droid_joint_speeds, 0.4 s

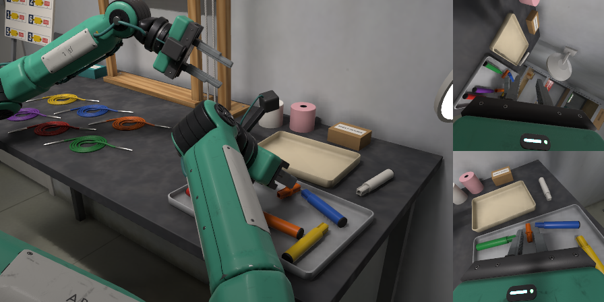R joints 42 58 -42 122 -154 81 63, 630 -351 50, 76 -18 -63, -24 -97 -1, 23. L joints 69 8 -53 85 -114 57 -83, 690 -166 190, 36 -81 -46, 35 -34 87, 34. Torso joints 468. Camera 52 -691 435, 70 56 -45, 62 -78 -1

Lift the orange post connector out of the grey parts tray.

[-0.09, -0.03, -0.04, -0.06, -0.11, -0.09, 0.03, 0.79, 0.00, 0.00, 0.00, 0.00, 0.00, 0.00, 0.00, 0.69, 0.000]
